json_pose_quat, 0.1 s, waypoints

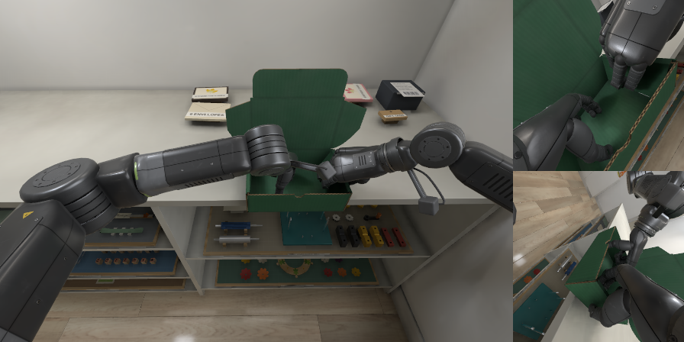R 533 -201 855, 45 2 -89, 0 100 2, 26, tips 16 29 124, 24 71 125, 6 69 125, -10 41 63, -22 40 57. L 537 -70 837, 1 0 -100, -93 37 0, 63, tips 15 -8 124, 24 -85 125, 6 -86 125, -10 -40 66, -21 -39 60. Base. Head 0 36. Camera 156 -1 1273, 71 0 -71, 0 -100 0
{"right": {"position": [0.533, -0.201, 0.855], "rotation": [0.229, 0.003, 0.973, 0.010], "gripper": 0.026, "thumb": [0.016, 0.029, 0.124], "index": [0.024, 0.071, 0.125], "middle": [0.006, 0.069, 0.125], "ring": [-0.010, 0.041, 0.063], "little": [-0.022, 0.040, 0.057]}, "left": {"position": [0.537, -0.070, 0.837], "rotation": [0.003, -0.561, 0.828, -0.001], "gripper": 0.063, "thumb": [0.015, -0.008, 0.124], "index": [0.024, -0.085, 0.125], "middle": [0.006, -0.086, 0.125], "ring": [-0.010, -0.040, 0.066], "little": [-0.021, -0.039, 0.060]}, "base": [0.000, 0.000, 0.000], "head": [-0.001, 0.630]}

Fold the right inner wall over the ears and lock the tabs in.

{"right": {"position": [0.533, -0.203, 0.854], "rotation": [0.225, 0.006, 0.974, 0.014], "gripper": 0.008, "thumb": [0.016, 0.033, 0.123], "index": [0.023, 0.065, 0.125], "middle": [0.006, 0.065, 0.124], "little": [-0.021, 0.040, 0.057]}, "left": {"position": [0.536, -0.070, 0.829], "rotation": [-0.004, -0.559, 0.829, 0.008], "gripper": 0.067, "index": [0.023, -0.085, 0.125], "middle": [0.006, -0.093, 0.127], "ring": [-0.010, -0.040, 0.065], "little": [-0.021, -0.039, 0.059]}, "head": [0.001, 0.629]}
